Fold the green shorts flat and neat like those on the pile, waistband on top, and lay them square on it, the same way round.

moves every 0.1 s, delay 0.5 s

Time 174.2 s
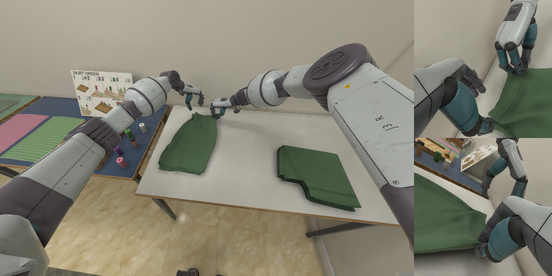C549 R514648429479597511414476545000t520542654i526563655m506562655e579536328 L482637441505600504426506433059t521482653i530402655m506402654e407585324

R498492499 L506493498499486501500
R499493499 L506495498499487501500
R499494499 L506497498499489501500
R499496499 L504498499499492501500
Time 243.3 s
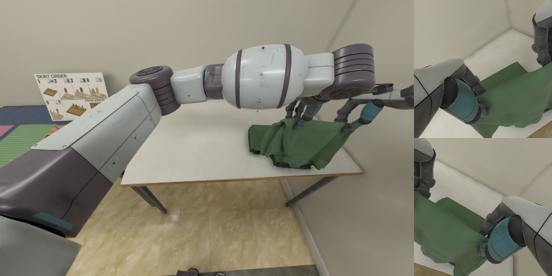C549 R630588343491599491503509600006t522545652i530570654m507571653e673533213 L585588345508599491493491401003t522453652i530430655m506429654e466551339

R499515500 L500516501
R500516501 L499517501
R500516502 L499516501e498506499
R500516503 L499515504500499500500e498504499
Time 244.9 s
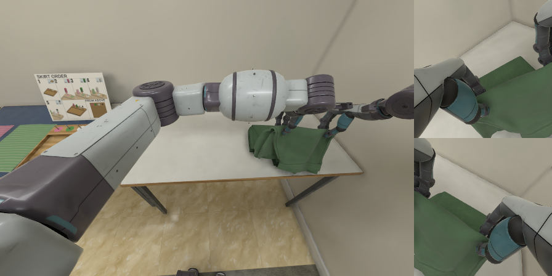C549 R630608354491599491503509600006t522545652i530570654m507571653e672530227 L585607356508599490494491401003t522453652i530430655m506429654e463561338

R501507512 L501506512
R501506510 L501506510
R501505507 L500505507
R500502504 L500503505
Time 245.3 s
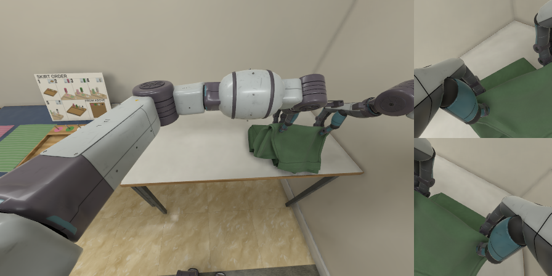C549 R630611361491599491503509600006t522545652i530570654m507571653e670527235 L586611363508599489494490401003t522453652i530430655m506429654e464561338

R500500503 L500501503
hold
R500500500
hold
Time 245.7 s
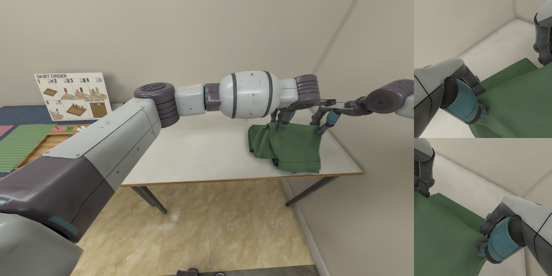C549 R630614365491599490503510599006t522545652i530570654m507571653e669527240 L586614368508599489494490401003t522453652i530430655m506429654e464562337

hold
hold
R500501501 L500501501
R500502502 L500502502
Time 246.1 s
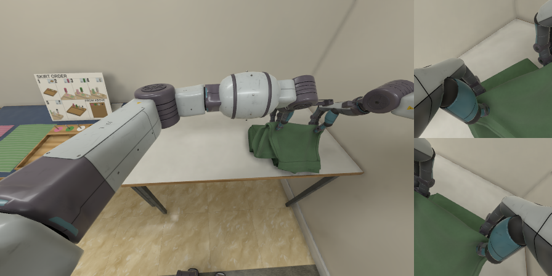C549 R631614367491599490503510599006t522545652i530570654m507571653e669527241 L586614369508599490494490401003t522453652i530430655m506429654e464562337

R500503504499500500500 L500503504499500500500
R500504506 L500504506
R500507508 L500507508
R501509509 L500509509
R501510510 L501510510
R501510511 L501510512
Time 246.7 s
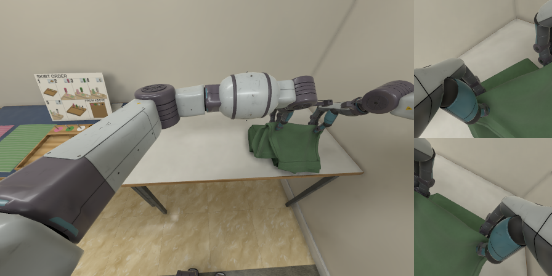C549 R631615368491599490503510599006t522545652i530570654m507571653e668527242 L586615370508599489494490401003t522453652i530430655m506429654e464563338

R500511512 L500511512499500500500
R500511512499500500500 L500511512e501501499
R501511512 L500511511
R501511512 L500511512
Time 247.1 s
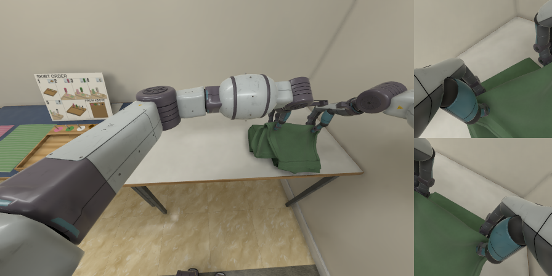C549 R631619371491599489503511599006t522545652i530570654m507571653e667527247 L586619374508599489494489401003t522453652i530430655m506429654e465564337

R501511511e494498515 L500512511
R500511510e494499515 L500511511500500499500
R500511510 L500511510
R501513510 L500512510499500500500
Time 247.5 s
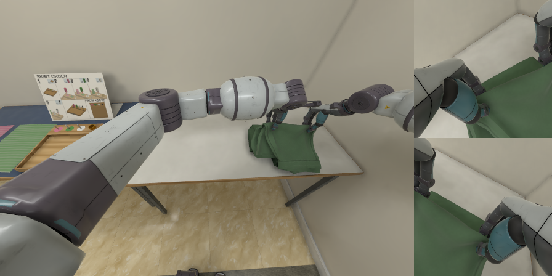C549 R631624377491599488503512599006t522545652i530570654m507571653e665528253 L587624379508599487494488401003t522453652i530430655m506430654e466566336

R501512511500501499500 L501512511
R501512511499500499500 L501512511
R501512511499500500500 L500512510
R500511511 L500512511500500500500
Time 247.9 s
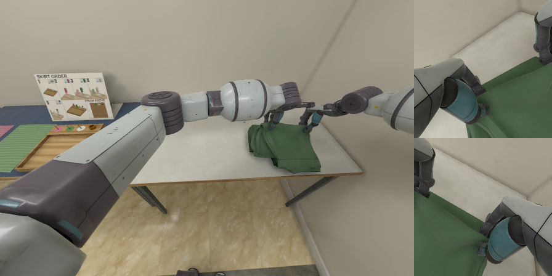C549 R631630381491599488503512599006t522545652i530570654m507571653e662528260 L587629384508599487494487401003t522453652i530430655m506430654e467568336

R500512510 L500512511
R501511511500500500500 L501512511499500500500
R501511511m500493497 L501510510e506500499
R501509511499500500500 L500509510
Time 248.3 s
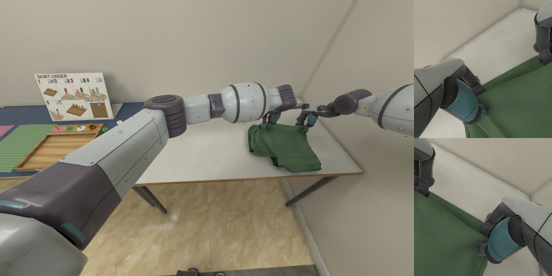C549 R631635386491599487503514599006t522545652i530570654m507571653e659531266 L587635388508599486494487401003t522453652i530430655m506430654e470570334

R500508508 L500507509500500499500
R500505507 L500506507
R501503505 L500503505500500500500
R500502503 L500502502
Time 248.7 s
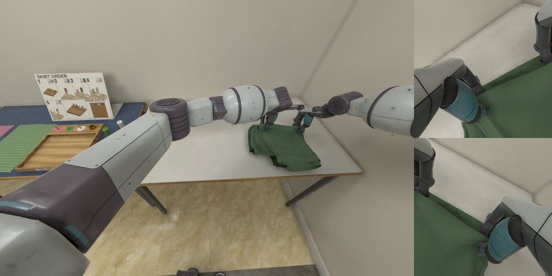C549 R632640391490599486503514599006t522545652i530570654m506571653e656533271 L587640393507598484494485401003t522453652i530430655m506430654e473571333

hold
hold
R500500500 L500500501
hold
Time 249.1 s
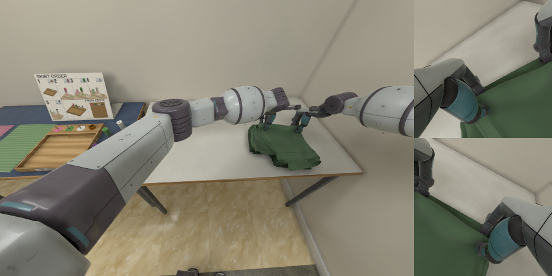C549 R632642394490598485503515599006t522545652i530570654m506571654e655535275 L587642396508598484494484401003t522453652i530430655m506430654e474572333

hold
R500500501 L500500501
R500501502 L500500502
R500502504 L499501504
R499503506 L499502505
R499503507 L499504507
R500503507 L500504507
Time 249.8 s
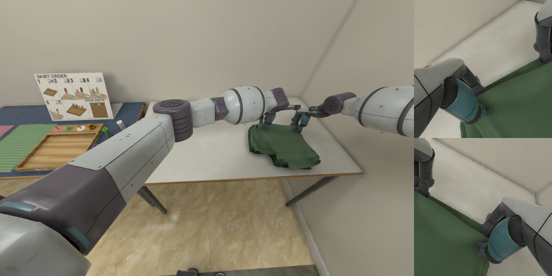C549 R632643394491598485503515599006t522545652i530570654m506571654e654535275 L587643396508598484493485401003t522453652i530430655m506430654e475572333

R500504507 L500504507
R500505507 L500504507
R500506507 L500505507
R501506506e495500508 L500505506
